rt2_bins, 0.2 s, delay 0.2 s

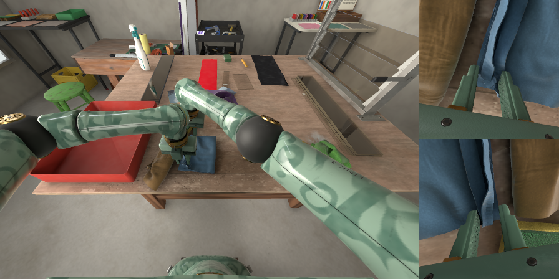R 597 85 29, -1 8 -100, 5 100 8, 26. L 468 99 31, 1 -1 -100, -6 -100 1, 27. Base. Head 0 50. Camera 184 0 494, 64 0 -77, 0 -100 0

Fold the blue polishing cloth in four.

0 128 130 133 133 129 128 188 129 132 133 128 128 128 192 128 128 128 128 128
